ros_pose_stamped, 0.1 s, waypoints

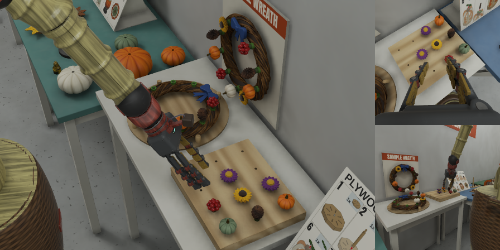R 576 -10 93, 52 -18 -84, -33 -94 0, 53. Base. Camera 399 -929 1151, 12 71 -69, 98 -19 -3
pose: {position: {x: 0.5758, y: -0.0102, z: 0.0933}, orientation: {x: 0.945, y: -0.161, z: 0.282, w: 0.049}}
gripper: {position: 0.0531}
base: {forward: 0.0000, left: 0.0000, turn_left: 0.000}

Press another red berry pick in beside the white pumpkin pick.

pose: {position: {x: 0.5897, y: -0.0491, z: 0.0899}, orientation: {x: 0.935, y: -0.206, z: 0.280, w: 0.068}}
base: {forward: -0.0002, left: 0.0007, turn_left: 0.000}
